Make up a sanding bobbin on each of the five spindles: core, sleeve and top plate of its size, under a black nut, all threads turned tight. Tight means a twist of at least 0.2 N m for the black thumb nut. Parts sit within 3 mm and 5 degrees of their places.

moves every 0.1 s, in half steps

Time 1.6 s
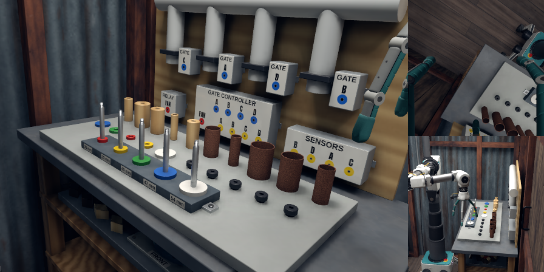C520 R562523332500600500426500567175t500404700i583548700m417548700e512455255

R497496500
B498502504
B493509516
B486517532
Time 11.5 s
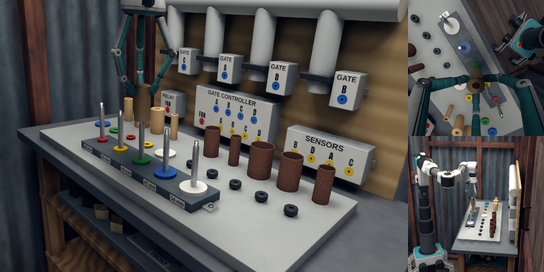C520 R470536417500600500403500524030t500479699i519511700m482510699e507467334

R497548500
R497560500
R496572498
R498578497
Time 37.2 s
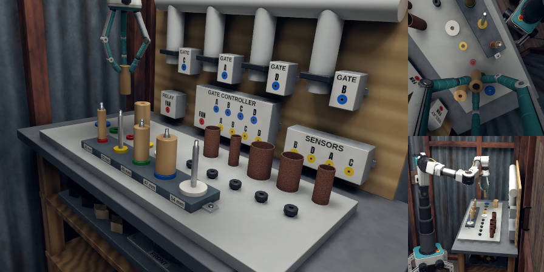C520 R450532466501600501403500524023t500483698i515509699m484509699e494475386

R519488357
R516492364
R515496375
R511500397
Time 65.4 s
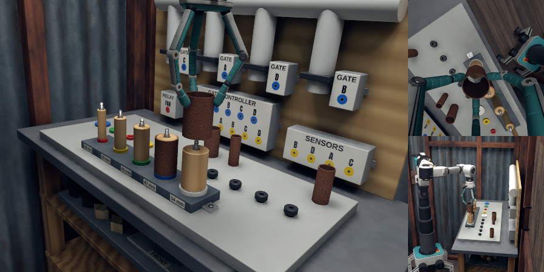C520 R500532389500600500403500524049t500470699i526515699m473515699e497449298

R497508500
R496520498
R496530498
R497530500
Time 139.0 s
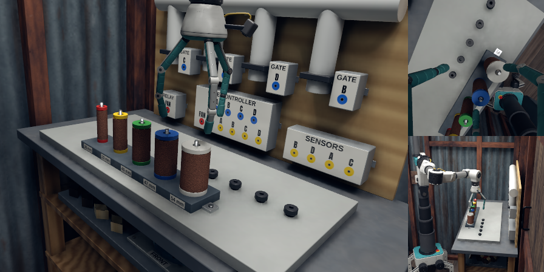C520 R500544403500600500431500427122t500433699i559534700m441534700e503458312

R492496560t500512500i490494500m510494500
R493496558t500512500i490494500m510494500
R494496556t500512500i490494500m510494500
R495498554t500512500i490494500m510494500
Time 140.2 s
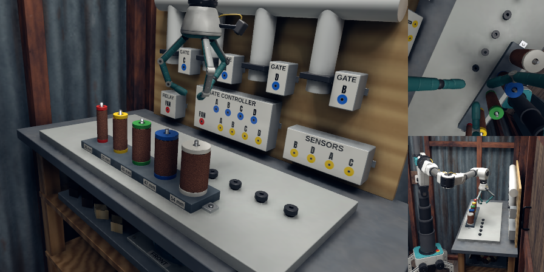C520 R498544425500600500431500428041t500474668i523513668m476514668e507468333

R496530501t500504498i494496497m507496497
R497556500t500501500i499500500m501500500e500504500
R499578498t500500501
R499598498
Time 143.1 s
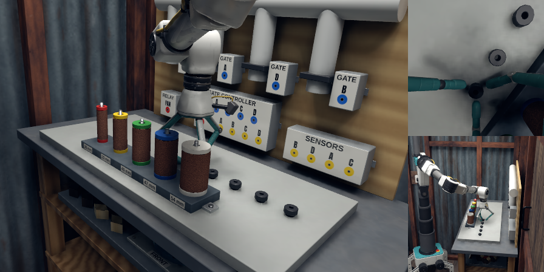C520 R498585425500600500431500427038t500475668i522513667m478513667e506479339

hold
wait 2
Rt500503500i498499500m502498500
Rt500505500i496498500m504497500
Rt500505500
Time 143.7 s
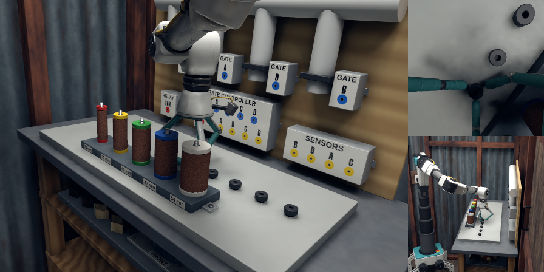C520 R498585425500600500431500427033t500478668i520512667m480511667e506479339

Rt500505500i496498500m504498500
Rt500505500i496497500m504498500
Rt500505500i496497500m504498500
Rt500501500i500499500m504497500
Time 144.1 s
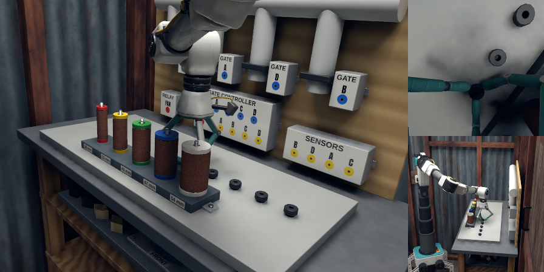C520 R498585425500600500431500427024t500483668i516509667m484509668e506479339

Rt500502498i498499498m502498498
Rt500504497i494497497m505497497
Rt500506496i492497496m505497496
Rt500504498i495497498m504498498
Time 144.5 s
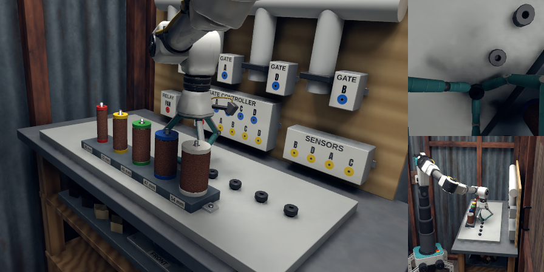C520 R498585425500600500431500427021t500484667i515509667m485509667e506479339

R497488500
R499474498m504497498
R498448494
R498424487
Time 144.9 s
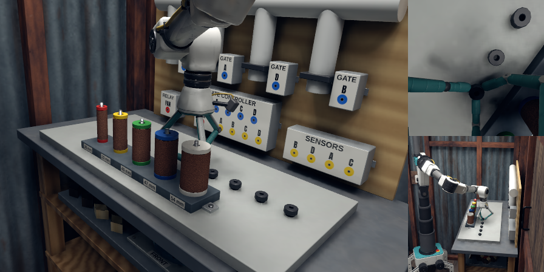C520 R498582425500600500431500428021t500484667i516509667m485509667e506478338

R497402472
R498390457500498500500
R500390436500486500500
R501398417500468500500
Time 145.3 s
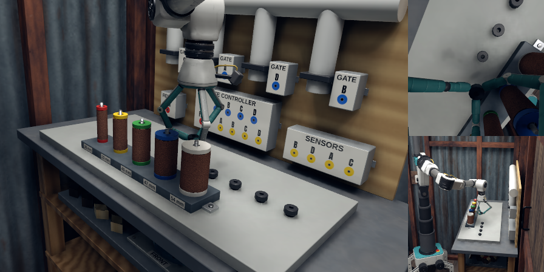C520 R498566419500600501432501426021t500484667i516509667m485508667e506470330

R504416400500444500500
R504434390498426501500i494497497m505497497
R503456389498414501500e473440393
R501472397498412501500t500504498m506497497
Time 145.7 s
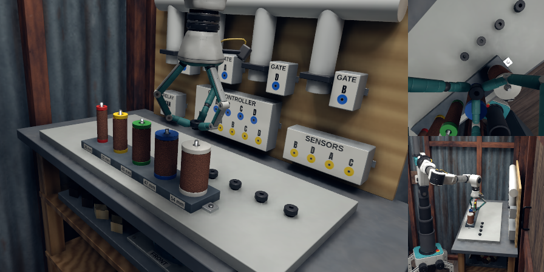C520 R499554402500600501464501407021t500484667i515509667m485508667e504458312

R500486418500422500500t500505498i493497497m507496497
R499496438500438500500
R499500461499460498500
R499500478
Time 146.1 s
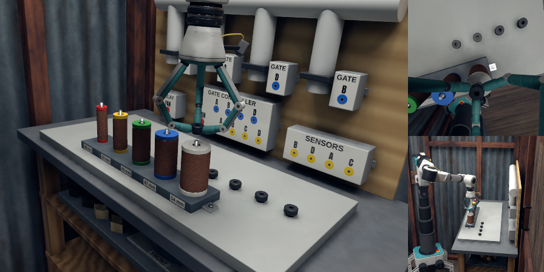C520 R500553390500600501502501400021t500484667i515509667m485509667e499452302

R497500490498492501500t500503499i495497498m504498498
hold
hold
hold
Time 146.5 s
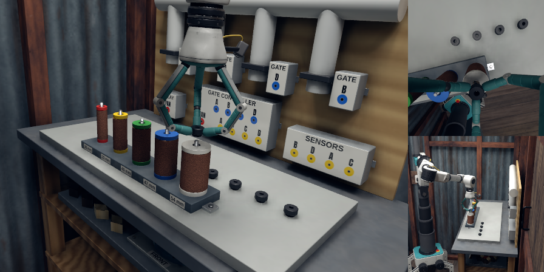C520 R500553389499600500505500400021t500484667i515509667m485509667e499452301

R498500501
R498504501
R498510501
R497514500
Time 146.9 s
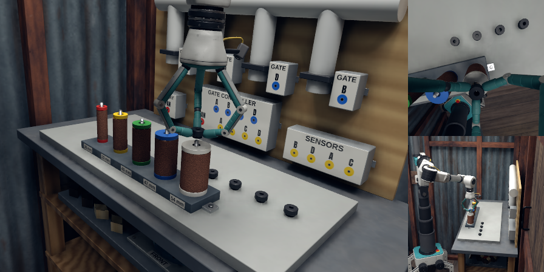C520 R500554389499600500505500400021t500484667i515509667m485509667e499452302

R497514500
R497512500
R497508500
R497504500502504499500
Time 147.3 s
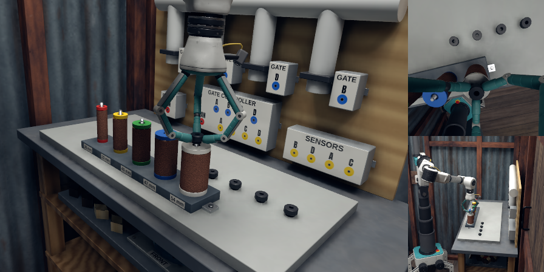C520 R500556389499600500505500400021t500484667i515509667m485509667e500453302

R497502500502522499500
R497500500502548499500
R497498500500586500500
R499498498500618500500
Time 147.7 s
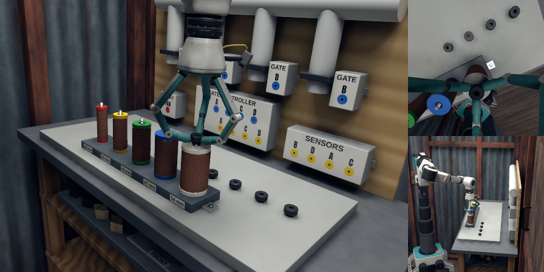C520 R500557389500600501474501403021t500484667i515509667m485509667e500452302

R499498498498640501500m504496497
R499498498500648500500i495498497e499506496
R498498497500652500500t500504498i494497497m505496497
R496498498500652500500t500505498i493497497m506496497
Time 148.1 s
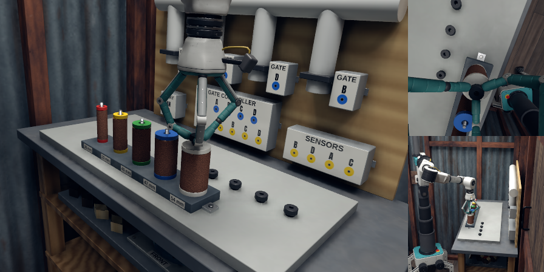C520 R500557389500600501411501455021t500484667i515509666m485509666e500453302

R496498498500652500500t500505497
R497498500498650501500
R497498500500650500500
R497498500500650500500e500506500
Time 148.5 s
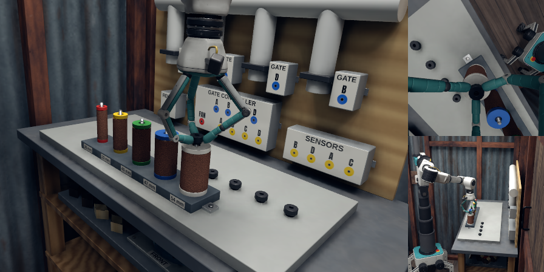C520 R500557389500600500408500538021t500484667i515509666m485509666e500453303

R497498500500652500500
R497498500500652500500
R497498500500652500500
R497498500500652500500
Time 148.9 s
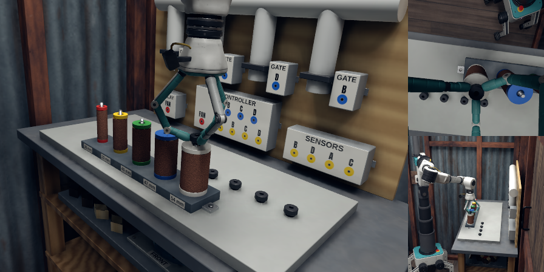C520 R500557389500600499469501595021t500484667i515509666m486508666e500454302

R497498500500650500500e499504496
R497498500500652500500
R497496500500650500500
R498498501500652500500
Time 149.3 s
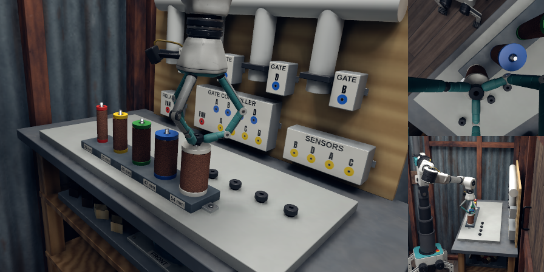C520 R500557389500600499553501585021t500484667i515509666m486508666e500454302

R498496501500652500500
R498498501500652500500e500504493
R497496500500650500500
R499496498500650500500
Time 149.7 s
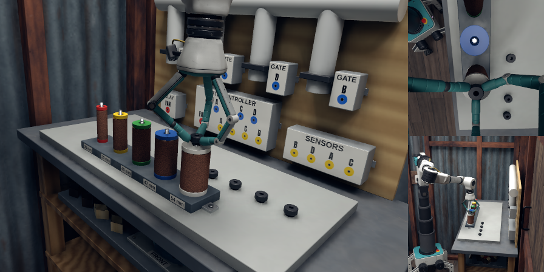C520 R500557389500600500599500515021t500484667i515508667m485508667e500454302

R499498498500652500500
R499498498500652500500
R499496498500652500500
R499496498500644500500e498504494
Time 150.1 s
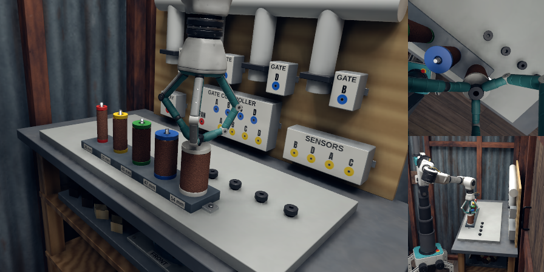C520 R500557389500600500575500434021t500484667i515508667m485508667e500454302

R499496498500604500500
hold
hold
R499496498500504500500
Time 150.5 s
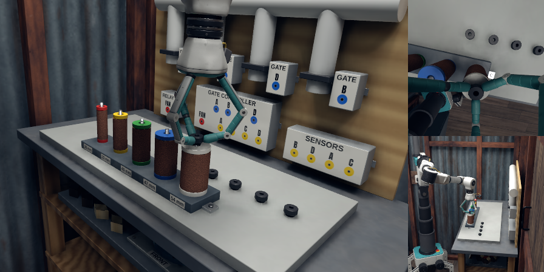C520 R500557389500600500548500413021t500484667i515508667m485508667e499455302

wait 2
Rt500503499i497498499m503498499
R499498498500494500500t500501500i500500501m501500500
R499496498500476500500t500499500i501501500m499500500
R499498498500450500500t500498499i501501499m499501499
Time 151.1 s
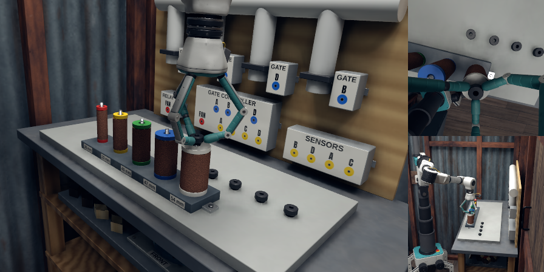C520 R500557389500600500554500416024t500482667i516509667m484508667e500455302

R497498500500412500500t500498499i502501499m498501499
R497498500500380500500t500498500i503501500m498502500
R496496498500360500500t500497500i503502500m497502500
R496496498500352500500m498501500e499500498
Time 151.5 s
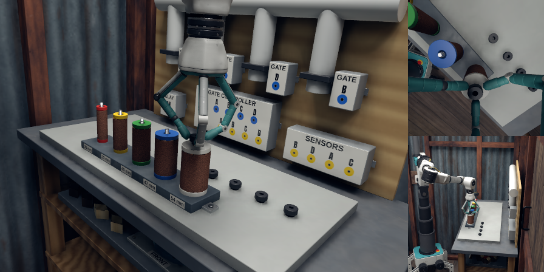C520 R500557389500600500594500467030t500479667i519511667m481510667e500454302

R496496498500352500500t500498500i501501500m499501500
R497498500500350500500i501500501
R497496500500350500500i501500501m500501501
R497498500500350500500
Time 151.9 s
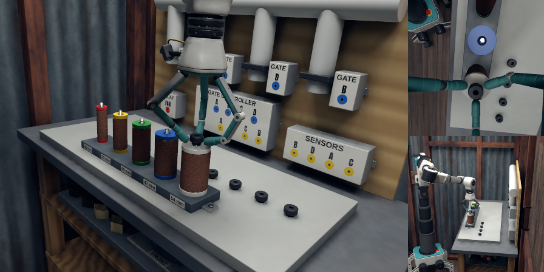C520 R500557389500600500587500550033t500477667i520511667m480511667e500454302

R497496500500350500500e500502500
R496498498500350500500
R497496500500350500500
R497498500500350500500
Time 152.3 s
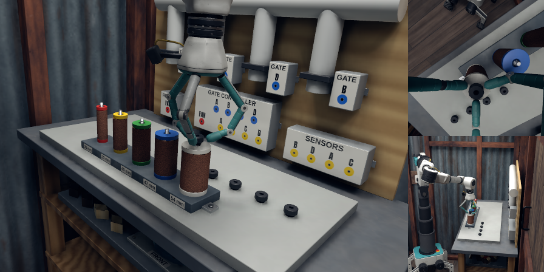C520 R500557389500600500519500598033t500477667i520511667m480512668e500454302

R497498500500350500500
R497498500500350500500
R496498498502350499500e498502501
R497496500502350499500
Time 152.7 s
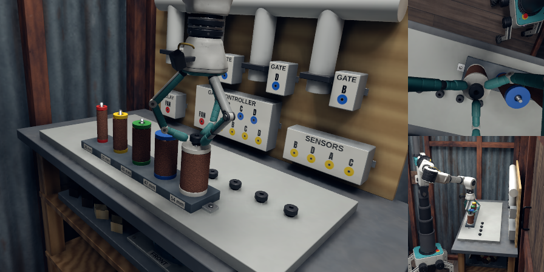C520 R500557389500600500438500579033t500477667i520511667m480512668e500453303

R496496498502350499500
R497496500499350498500
R496498498499350498500
R497498500499350498500e500500497
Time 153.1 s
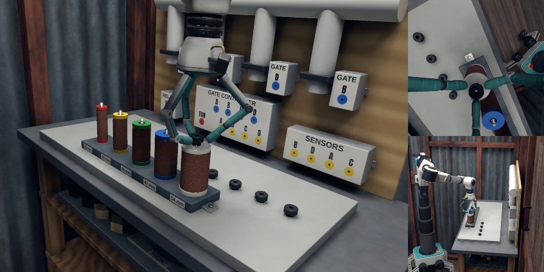C520 R500557389500600500400500504033t500477667i520511667m480512668e500453303

R497498500500350500500
R497496500500350500500
R497498500500350500500
R496498498500350500500
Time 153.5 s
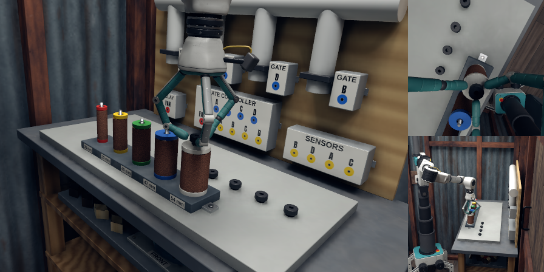C520 R500557389500600500424500435033t500477667i520511667m480512668e500453303

R498498497500350500500e498498494
R498496497500358500500
R497498500502398499500
R497496500502444499500
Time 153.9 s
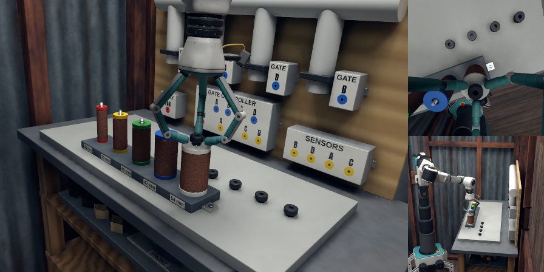C520 R500557389500600500498500400033t500477667i520511667m480512668e500453302

R497498500
hold
R497498500
hold
Rt500504501i496498500m504497500
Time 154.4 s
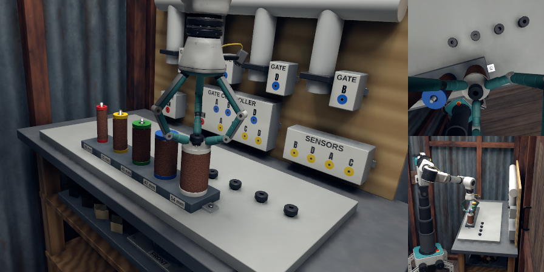C520 R500557389500600500502500400033t500478667i520511667m480512668e500452302

R497498500500502500500
R497498500500504500500t500505500i496498500m504497500
R496498498500508500500t500505500i496498500m505498500
R496496498500520500500t500505500i496498500m501500500
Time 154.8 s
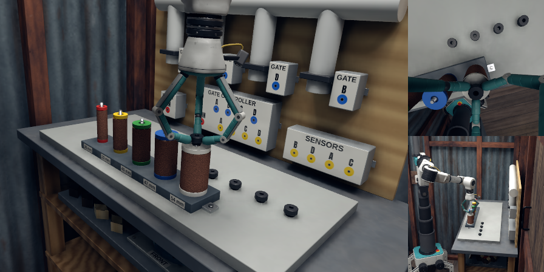C520 R500557389500600500500500400023t500482668i516509668m484509668e500452302

R496496498500538500500t500501499i499500499m501499499
R496498498500568500500t500505496i494497496m506496496
R496498498500602500500t500508494i490495494m510493494
R497498500500630500500
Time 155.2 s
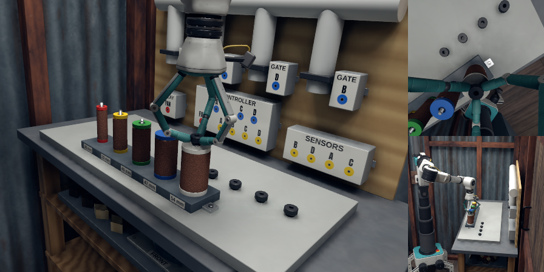C520 R500557389500600500459500409020t500484667i515508667m486509667e500452302

R497496500500644500500e499506496
R497496500500648500500t500508496
R497496500500648500500t500509495i489494494m510493494
R497496500500650500500t500510494i488494493m511492493
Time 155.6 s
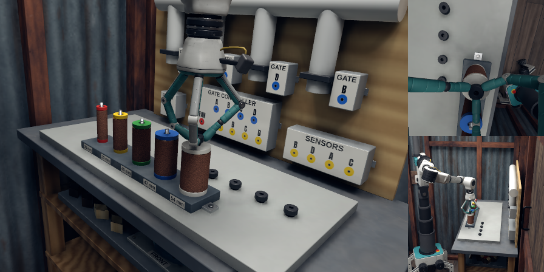C520 R500557389500600500405500470020t500484666i515508667m486509667e500453302

R497498500500650500500i487493493m512492493
R497498500500650500500
R497496500500648500500e499506496
R497496500500648500500
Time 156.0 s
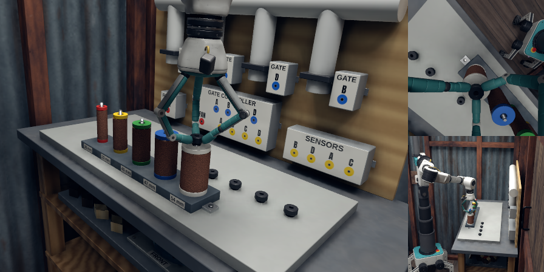C520 R500557389500600500415500552020t500484666i515508667m486509667e500453303

R497498500500648500500
R497498500500650500500
R497498500499650498500
R497498500499650498500
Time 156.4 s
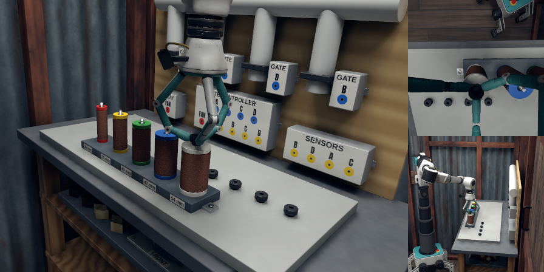C520 R500557389500600500483500599020t500484666i515508667m486509667e500454302

R497498500500648500500e499506496
R497498500500648500500
R497498500500650500500
R497498500500650500500
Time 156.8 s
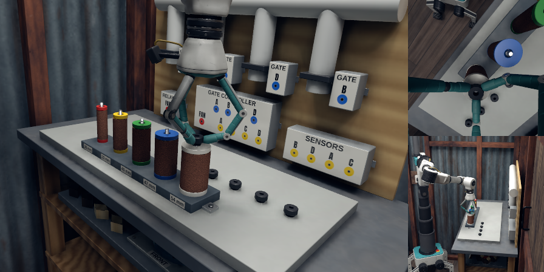C520 R500557389500600500563500578020t500484666i515508666m486509667e500454302

R497498500500650500500
R497498500500650500500
R497498500500648500500t500510495i487494493m511491493e499504496
R497498500500648500500
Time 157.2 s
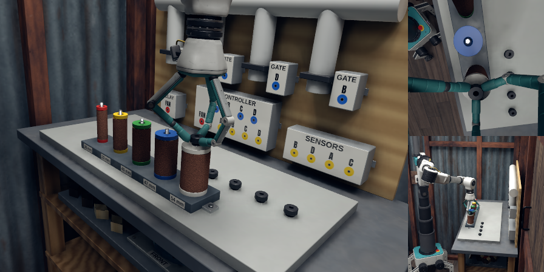C520 R500557389500600500600500503020t500484666i514508666m486508667e500454302

R497498500500648500500
R497498500500650500500
R497498500500650500500
R496498498500624500500
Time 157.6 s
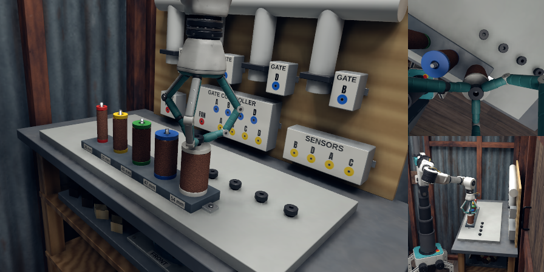C520 R500557389500600500568500427020t500484666i514508666m486508667e500454302

R496498498501578502500
hold
R497498500500510500500t500506497i491496496m508494495
hold
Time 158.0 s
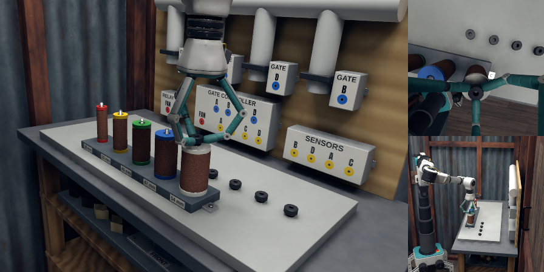C520 R500557389500600500549500413020t500484666i514508666m486508667e500454302

hold
Rt500505498i493497497m506495497
R496498498500494500500t500502499i497499499m502498499
R496498498500476500500t500499500i501500500m500500501e499506498
R497498500500450500500t500499500m499501500
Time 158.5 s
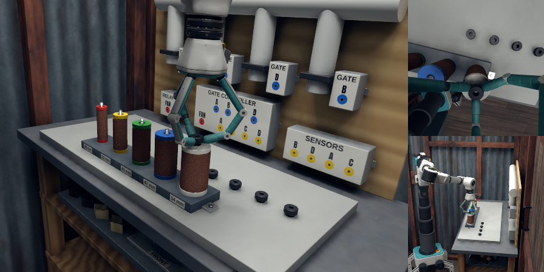C520 R500557389500600500550500414021t500483667i515508667m485508667e500454302

R497498500500414500500t500498500i501501500m499501500
R497498500500382500500t500498500i502501500m498501500
R497498500500362500500t500496500i504502500m497502500
R497498500500354500500
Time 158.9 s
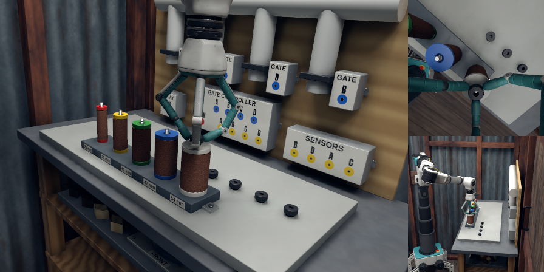C520 R500557389500600500590500457028t500480667i518510667m482510668e500454302

R499496498500350500500m498502500e499502496
R499496498500350500500m499501500
R497496500500350500500
R496498498500350500500
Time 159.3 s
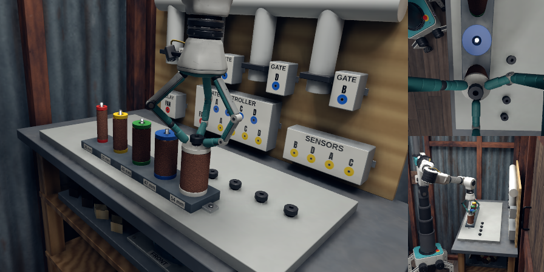C520 R500557389500600500591500540032t500478667i520511667m480512668e500455302

R496498498500350500500t500499501i500500501
R497498500500350500500
R497496500500350500500e500498500
R497496500500350500500
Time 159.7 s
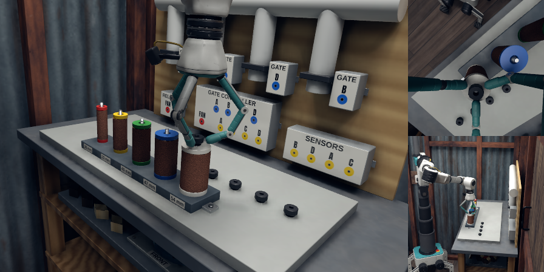C520 R500557389500600499539501592033t500477668i520511668m480512668e500454303

R497496500500350500500
R497498500500350500500
R496498498500350500500e499502496
R497498500502350499500
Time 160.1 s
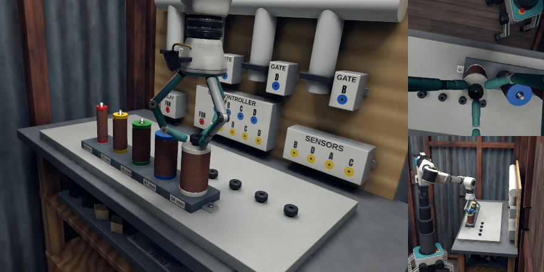C520 R500557389500600499446500584033t500477668i520511668m480512668e500453303

R497498500502350499500
R499498498502350499500
R496498498500350500500
R497496500500350500500
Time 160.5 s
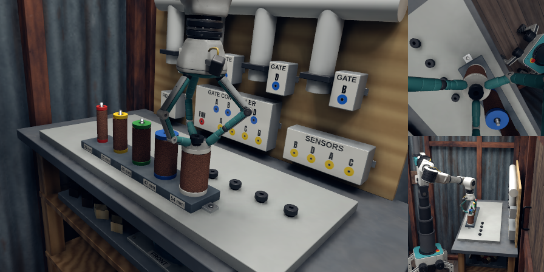C520 R500557389500600500401500514033t500477668i520511668m480512668e500453302

R497496500500350500500e499500496
R497498500502350499500
R497498500502350499500
R496498498500350497500
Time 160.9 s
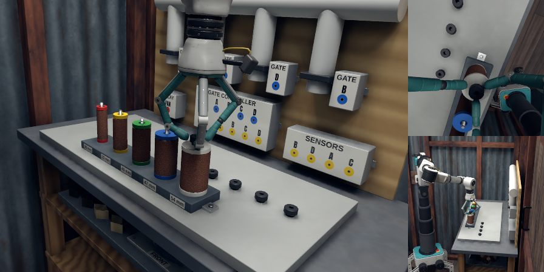C520 R500557389500600501425500434033t500477668i520511668m480512668e500453302

R496498498499350498500
R497496500500358500500
R497498500500398500500e499502496
hold
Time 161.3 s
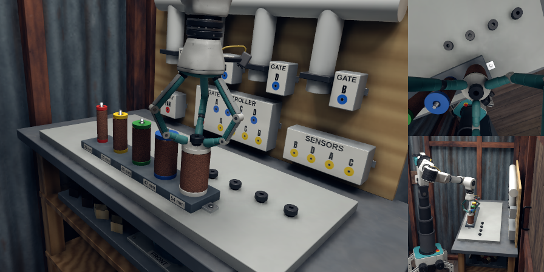C520 R500557389500600500494500400033t500477668i520511668m480512668e500452303

hold
R497496500500496500500
hold
hold
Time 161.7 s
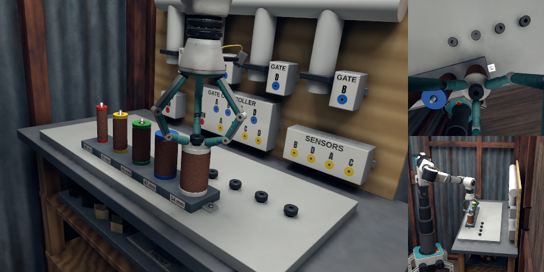C520 R500557389500600500503500400033t500477668i520511668m480512668e500453302

hold
Rt500505500i495497500m504497500
R498498497500502500500
R498498497500506500500t500505500i495497500m504497500
